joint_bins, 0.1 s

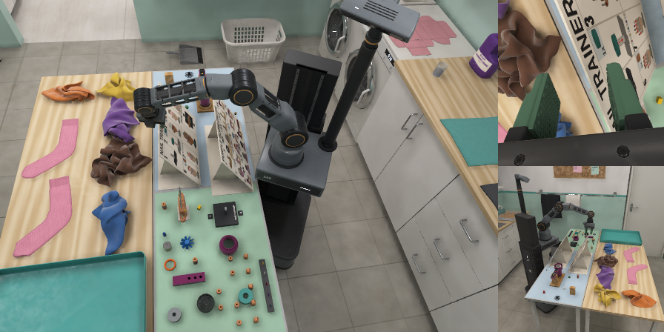R joints 68 37 69 -20 78 -76, 209 -525 316, -32 -8 -94, -23 97 -1, 46. Torso joints 558. Base. Camera 976 20 1347, -55 -11 -83, -29 95 7

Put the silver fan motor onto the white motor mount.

120 127 129 134 128 132 124 128 128 128 128
